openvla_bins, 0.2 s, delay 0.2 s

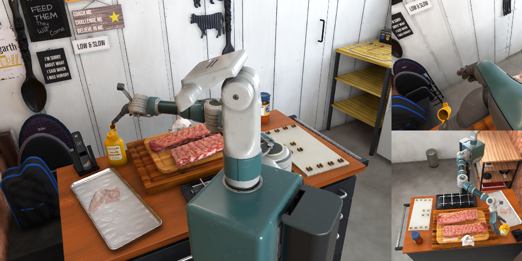R -325 -64 1446, -71 48 52, 28 -48 83, 96, tips 15 -12 123, 21 106 124, 4 107 126, -12 106 122, -28 104 102. Base. Camera 826, -8 -87 -48

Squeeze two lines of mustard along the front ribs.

132 149 123 125 111 117 215 128 129 128 128 124 128 128 123 127 128 124 128 128 124 130 128 128 128
